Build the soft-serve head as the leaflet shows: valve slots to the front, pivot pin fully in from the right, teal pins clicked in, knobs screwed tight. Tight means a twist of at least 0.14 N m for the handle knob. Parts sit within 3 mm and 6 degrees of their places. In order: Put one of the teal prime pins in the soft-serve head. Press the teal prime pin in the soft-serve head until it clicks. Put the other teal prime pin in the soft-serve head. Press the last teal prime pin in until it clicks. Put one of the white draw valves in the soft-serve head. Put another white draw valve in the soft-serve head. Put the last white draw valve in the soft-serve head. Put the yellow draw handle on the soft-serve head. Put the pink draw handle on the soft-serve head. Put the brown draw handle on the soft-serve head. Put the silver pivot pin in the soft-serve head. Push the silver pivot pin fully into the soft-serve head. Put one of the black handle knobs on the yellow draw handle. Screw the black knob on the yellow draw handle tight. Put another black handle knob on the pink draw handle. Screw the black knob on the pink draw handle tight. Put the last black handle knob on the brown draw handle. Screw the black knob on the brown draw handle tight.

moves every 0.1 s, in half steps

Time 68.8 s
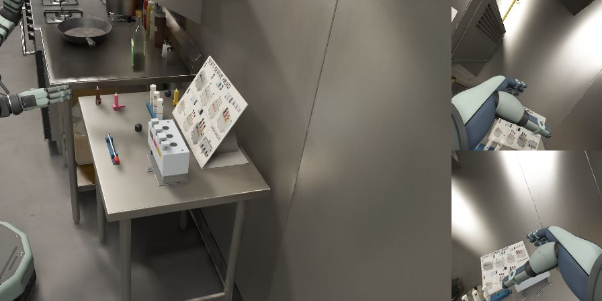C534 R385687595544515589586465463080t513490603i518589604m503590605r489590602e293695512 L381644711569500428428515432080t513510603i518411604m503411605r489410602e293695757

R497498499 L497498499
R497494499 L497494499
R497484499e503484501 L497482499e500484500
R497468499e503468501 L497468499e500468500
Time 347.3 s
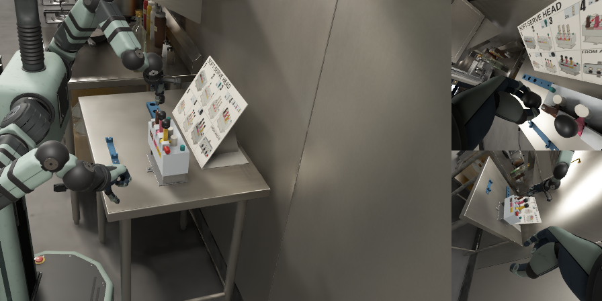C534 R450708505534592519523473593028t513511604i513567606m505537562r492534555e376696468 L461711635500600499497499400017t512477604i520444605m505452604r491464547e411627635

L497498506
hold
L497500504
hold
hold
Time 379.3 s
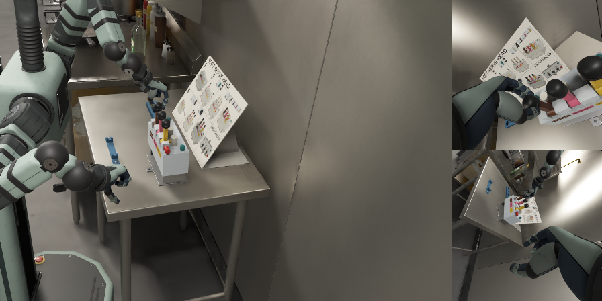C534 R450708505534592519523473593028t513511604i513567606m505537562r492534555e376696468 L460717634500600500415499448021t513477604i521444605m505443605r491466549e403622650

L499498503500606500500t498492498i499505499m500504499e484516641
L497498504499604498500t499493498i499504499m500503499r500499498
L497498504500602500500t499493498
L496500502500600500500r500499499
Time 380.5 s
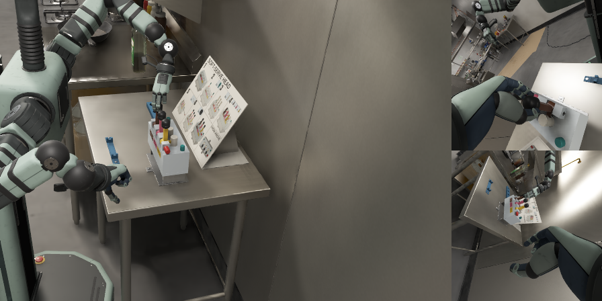C534 R451708505534592518523473593028t513511604i513567606m505537562r492534555e376696468 L461717635501600500517500598023t512478604i520444605m505442605r491464547e408642693

L496498500500606500500
L496498500500606500500
L496498500500606500500t500490498i499505499m500504499
L496498502500606500500t500489497m500505498
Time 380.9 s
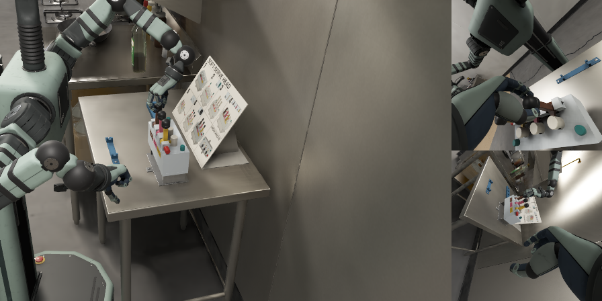C534 R451708505534592518523473593028t513511604i513567606m505537562r492534555e376696468 L461717635501600499582500557022t512478604i520444605m505442605r491464547e419638673

L496498502501606502500t500488497i499506498
L496498502502606499500t500489497
L496498502502602499500e502496362
L496498502500570500500t500488497
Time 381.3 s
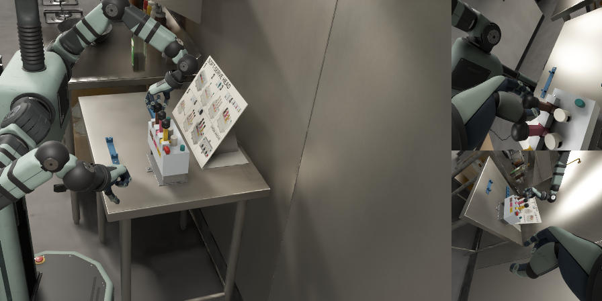C534 R450708504534592519523473593028t513511604i513567606m505537562r492534555e376696468 L460717635501600500599499487022t512478604i520444605m505443605r491464547e422635644

L497496504500532500500t500485496i499507498m500506498
L497498504i499508498m500507498
hold
hold
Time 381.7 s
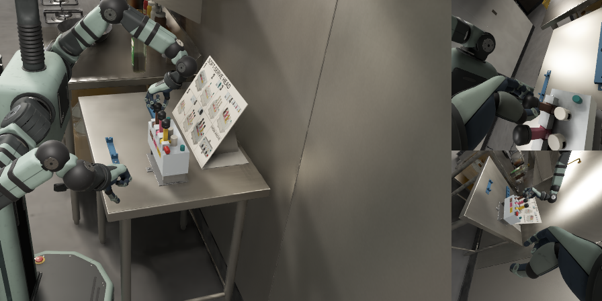C534 R451708505534592518523473594028t513511604i513567606m505537562r492534555e376696468 L461717635501600500598499480022t512478604i520444605m505443605r491464547e422635638

Lt500486496i499507498m500506498
L496496500t500487496
L496496500t500488497i499506499
hold
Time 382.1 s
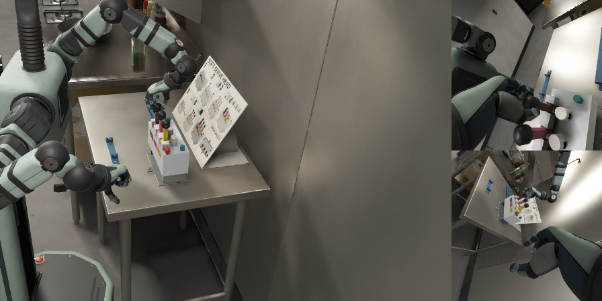C534 R451708505534592519523473593028t513511604i513567606m505537562r492534555e376696468 L460717634501600500598499480022t512478604i520444605m505443605r491464547e422635639

L496496502m500505498
Lt499489497
Lt499491498i500505499m500504499
L496496502t499494499i500503499m500502499
L496494502t500499500i500501500m500501500
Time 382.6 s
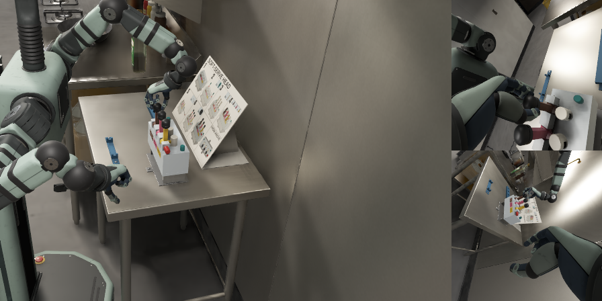C534 R451708505534592519523473593028t513511604i513567606m505537562r492534555e376696468 L460717634501600500598499480023t512479605i520444606m505442605r491464547e422635639

L496494502500498500500t501500500i499500500m500500499
Lt500501500i499499500m500499500
hold
L498498501500498500500t500501500i500499500m500499500
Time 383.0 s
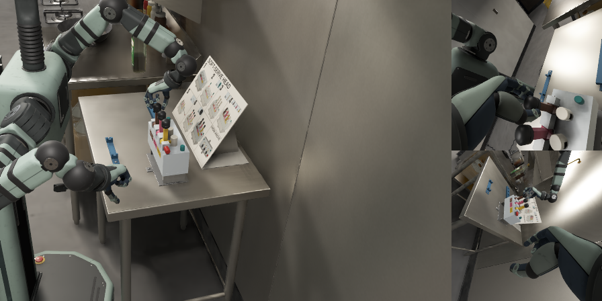C534 R450708505534592519523473593028t513511604i513567606m505537562r492534555e376696468 L460716634501600500598499481026t512480605i520442606m505441605r491464547e422635639

L498498501500480500500t500504500i500496500m500496500
L497500504500442500500
L497500504497410499500i500496500r500501501
L497500506497398499500m500499500r500501504
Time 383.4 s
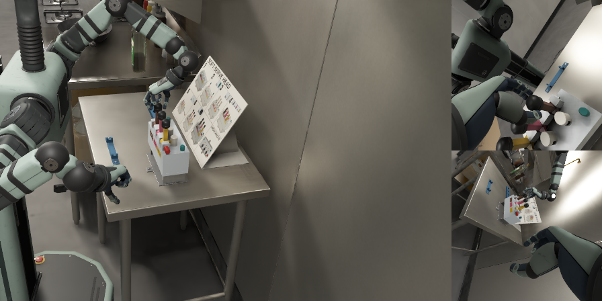C534 R451708505533592519523473593028t513511604i513567606m505537562r492534555e376696468 L460716634501600499596499528033t512484605i520438606m505437605r491465547e423635654

L496498505500396500500r500502505
L496498500500396500500m500501500r500501506
L496498497500396500500r500501505
L497498499500396500500
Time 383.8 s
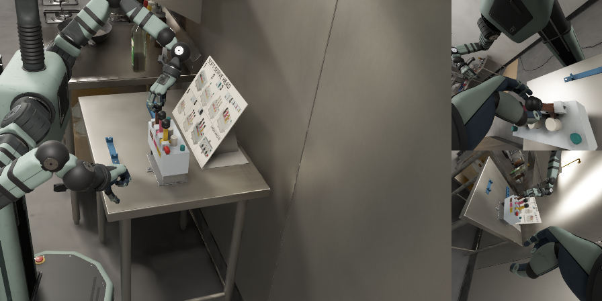C534 R450708505534592519523473593028t513511604i513567606m505537562r492534555e376696468 L460716634500600500549500587034t512484605i520437606m505438605r491466554e416636676

L499498503499396498500
L497498504499396498500
L497498504499396498500
L498498501499396498500
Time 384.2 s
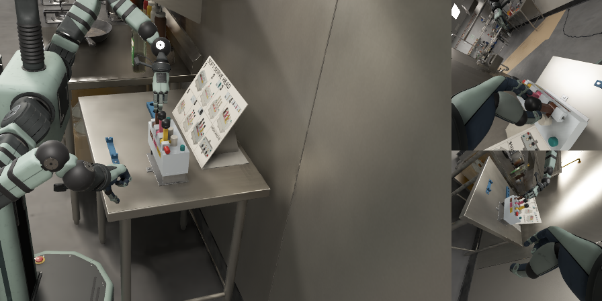C534 R450708505534592519523473593028t513511604i513567606m505537562r492534555e376696468 L460716635500600500474500597034t512484605i520437606m505438605r491467555e402635689

L498500501500396500500
L498500501500396500500e462476489
L498498501499396498500
L499498503499394498500
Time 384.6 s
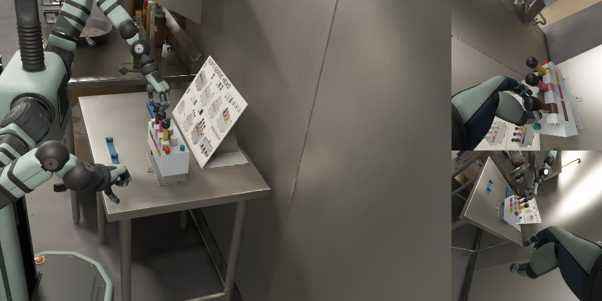C534 R450708505533592519523473593028t513511604i513567606m505537562r492534555e376696468 L460716635500600500420500560034t512484605i520437606m505438605r491467555e393629686

L499500503499394498500e507454409
L500500500500396500500e531474415
L500498500500396500500e552492421
L499498503499394498500e554496404
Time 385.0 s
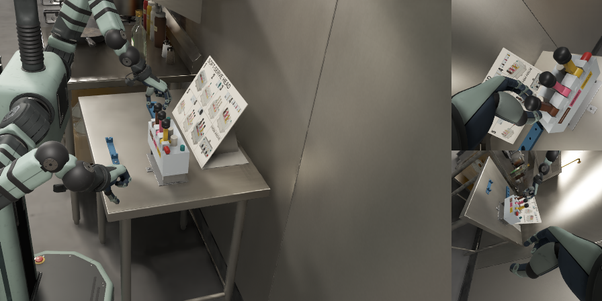C534 R450708504534592519523473593028t513511604i513567606m505537562r492534555e376696468 L460716635500600500401500487034t512484605i520437606m505438605r491467555e399623669

L499498503499394498500
L497500499499394498500
L496500497499394498500
L496500502500394500500e543528420
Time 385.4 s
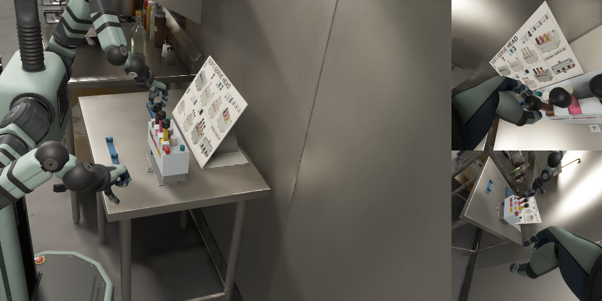C534 R450708504534592519523473593028t513511604i513567606m505537562r492534555e376696468 L460716634501600500446500416034t512484605i520437606m505438605r491467555e406623645

L497500504498396501500
L497500504498396501500e540536435
L498500501500412500500
L497500499500452500500
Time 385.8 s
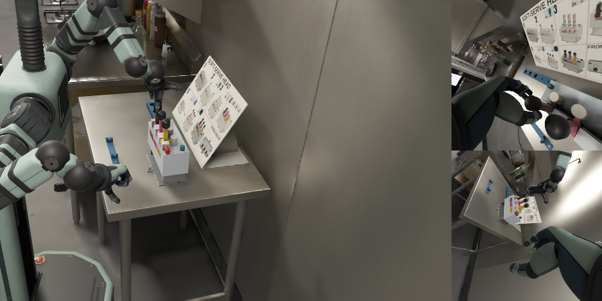C534 R451708505534592518523473593028t513511604i513567606m505537562r492534555e376696468 L460716634500600499511499401034t512484605i520437606m505438605r491467555e415630633

L496500500500486500500
L496498505
hold
hold
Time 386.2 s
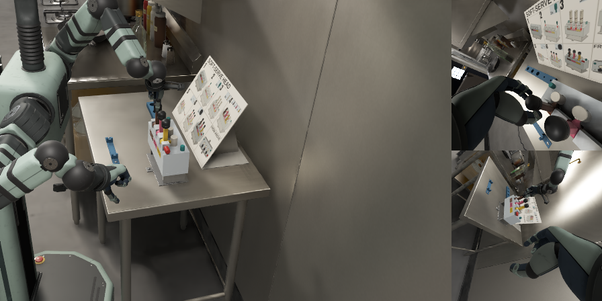C534 R450708505534592519523473593028t513511604i513567606m505537562r492534555e376696468 L460716635500600500514500401034t512484605i520437606m505438605r491467555e416631632

hold
L499500503
L500500504
hold
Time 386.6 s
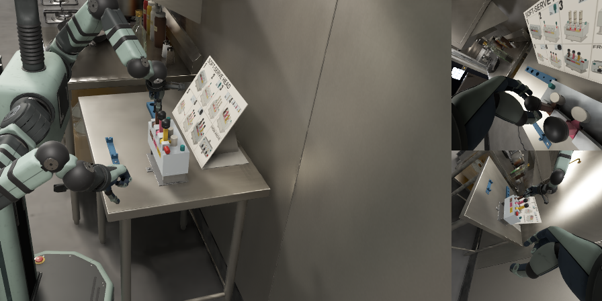C534 R450708505534592519523473593028t513511604i513567606m505537562r492534555e376696468 L461716635500600500513500401034t512484605i520437606m505438605r491467555e416631632

L497500504
hold
Lt501498499i500503499m500501500
L496504502t501495499i500507499m500504500
L496508502t500495500m500505500
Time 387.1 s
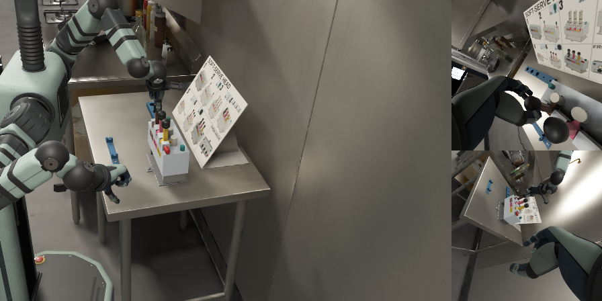C534 R450708505534592519523473593028t513511604i513567606m505537562r492534555e376696468 L460717635500600500513500401030t513482604i520440605m505439605r491467555e416631632

L498508501m500505500
Lt500502500i500499500m500505500
Lt500497500i500501500m500501500
L496500502500502500500t502479494i499509498m500508497r500499499
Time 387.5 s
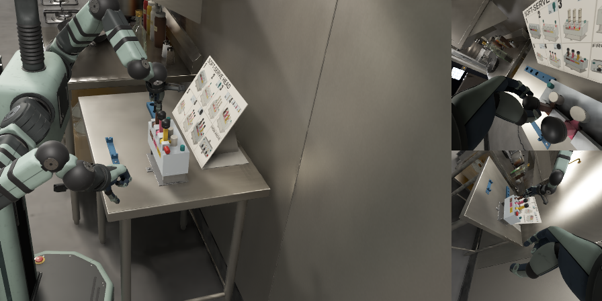C534 R450708505534592519523473593028t513511604i513567606m505537562r492534555e376696468 L461718635500600500513500401025t512481604i520443605m505444605r491467555e417632632

L496500502500504500500t503470489i498514496m500511495r500500497
L497498504499508498500t502478493i499510497m500510496
L497498504499540498500t502477491i498513496m499512495r500500498
L497498504500578500500t503473489i498515495m499514494r500500498
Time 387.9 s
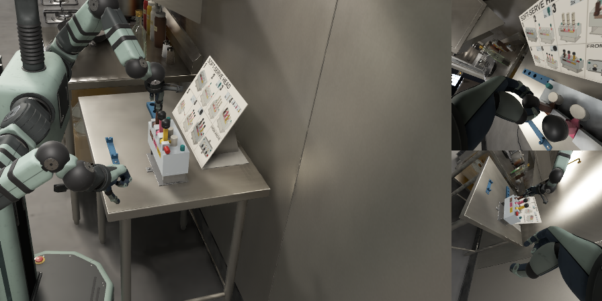C534 R451708505533592519523473593028t513511604i513567606m505537562r492534555e376696468 L461718635500600499500499400020t513477604i520444605m505444605r491466552e415630634

L496498502500600500500t503472488i498516495r500500498
L496498502500606500500t503469487i498519494m500517493r500500498
L497498504500606500500t503467485i498520493m500518492r500500498
L499500503500606500500t504464482i497522492m500519491r500499498e471484596
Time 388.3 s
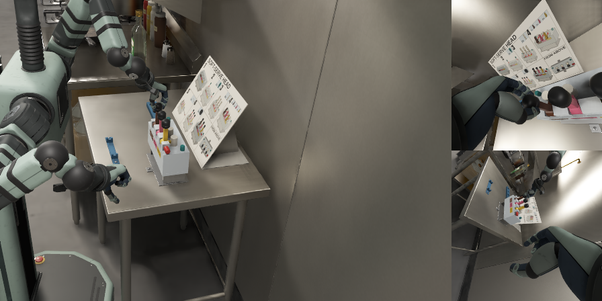C534 R450708505534592519523473593028t513511604i513567606m505537562r492534555e376696468 L460718635500600500431500428019t513477604i520444605m505445605r491466550e405623646

L499500503500606500500t504463481i497521492r500499498
L498498501500606500500t504466484i496518493m498517492r500499498
L496498502500604500500t504470487i496515494m497515493
L496498502500602500500t505474490i496513496m497513495r500499499
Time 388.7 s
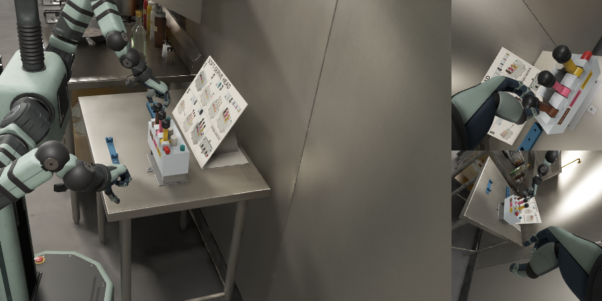C534 R451708505534592519523473593028t513511604i513567606m505537562r492534555e376696468 L460718635500600500400500496019t511477604i520445605m505445605r491465548e400625674

L496500502500602500500t504478492i498512496m500511495
L497500504500602500500r500499499e491576612
L499498503500602500500t502479493m500510496
L498498501500606500500
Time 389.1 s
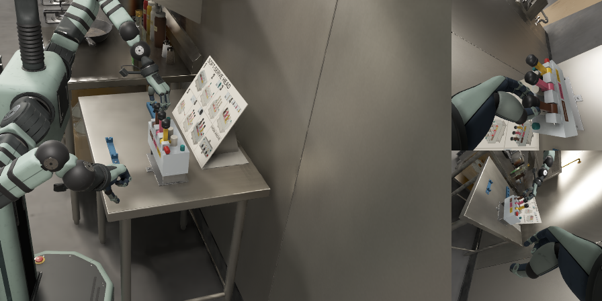C534 R450708505534592519523473593028t513511604i513567606m505537562r492534555e376695468 L460718635500600499424500565020t514477604i520444605m505445605r491464547e398639697

L498498501500608500500t501477491i498514495m500511495
L498500501500608500500t501474490m500512495
L498500501502606499500t502472489i498515495m500513495
L496498502502606499500t502469487i498517494m500515494
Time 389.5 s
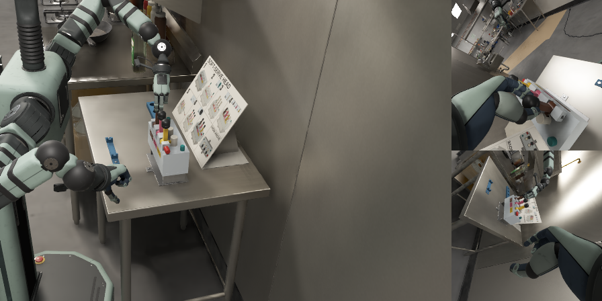C534 R450708505534592519523473593028t513511604i513567606m505537562r492534555e376695468 L461718635500600499483501598020t513477604i519444605m505445605r491464547e405643695

L496498502500606500500t502468486i498518494m500515493
L496498502500606500500
L496498502500606500500t502469487i498517494
L496498502500606500500t502471488m499514494
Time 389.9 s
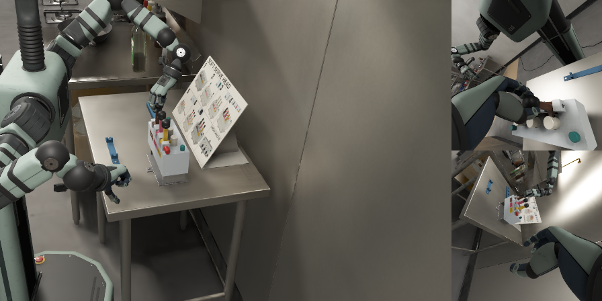C534 R451708505534592518523473593028t513511604i513567606m505537562r492534555e376696468 L461718635501600499565500576019t513477604i520445605m505445605r491464547e418639678

L496498502500590500500t502473489i498515495m499513494
L496498502502564499500t499474490m500511495
L496498505502546499500t497475491i499514496m501509496
L497498506500540500500t495476491
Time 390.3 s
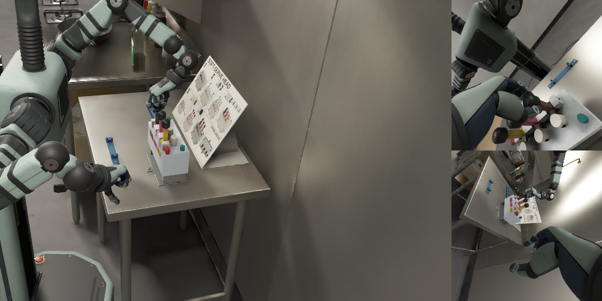C534 R450708504534592519523473593028t513511604i513567606m505537562r492534555e376696468 L460718635500600499594500534019t518478604i519444605m504447605r491464547e423636660

L497498506500540500500t494476491
L498498505502540499500t493477491m501508496
L498498505502540499500t492478492i499514495
L498498505502540499500
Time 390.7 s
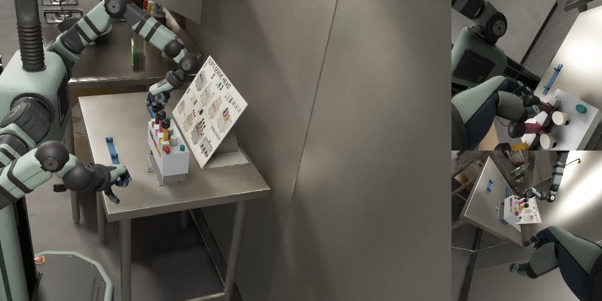C534 R450708505534592519523473593028t513511604i513567606m505537562r492534555e376696468 L460718635500600499600500506019t517477604i520445605m505445605r491464547e423635649

L498498505499532498500t492477491m500511496e501504456
Lt492474490i498512496m500512495
Lt492473488i498513495m500513494
Lt492472487i498514495m500514494
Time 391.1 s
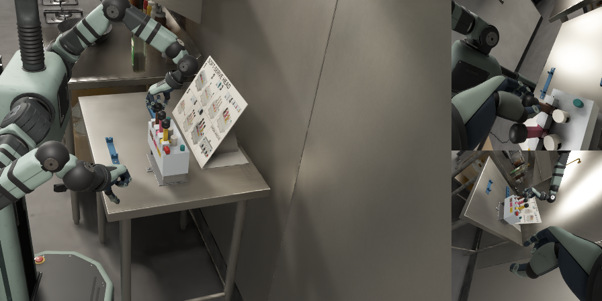C534 R451708505534592519523473593028t513511604i513567606m505537562r492534555e376696468 L460718636500600499600500492018t517476604i520446605m504445605r491464547e423635644

L498498501502502499500t492472488
L498498501502512499500
L498498501500528500500t491472488
L499498503500528500500t490473488i499513495
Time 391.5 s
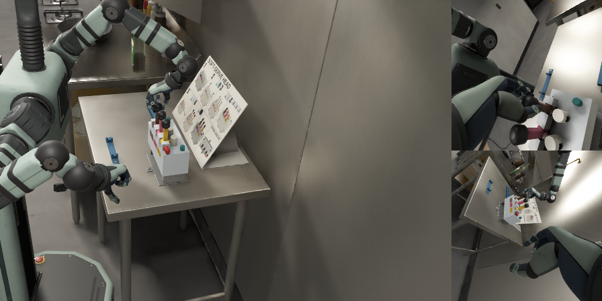C534 R450708505534592519523473593028t513511604i513567606m505537562r492534555e376696468 L461718636500600500599500487017t517476604i520446605m504446605r491464547e423636640

Lt489475489i499513496m501512495
Lt487476490i499512496
L497498504t487477490i498511496m501511495
Lt489479491i498508497m502511495
